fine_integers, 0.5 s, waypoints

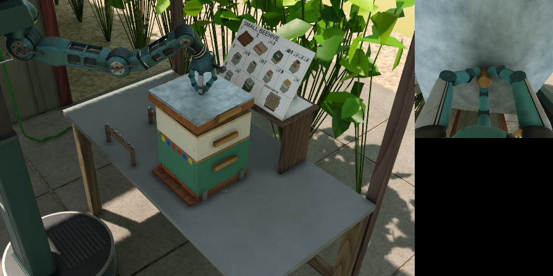R 544 -431 408, -2 3 -100, -95 32 2, 17, tips 0 -16 151, 14 8 151, -15 9 151. Base. Camera -477 -1604 1360, 53 59 -61, 75 -66 1
54358,-43126,40798,-18350,25467,468,1716,0,-1641,15120,1437,830,15119,-1527,882,15115,0,0,0

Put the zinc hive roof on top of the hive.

53942,-44588,40394,-17601,25995,26,2526,0,1376,13058,-2064,-1371,12018,2075,-1219,11916,26,0,-5
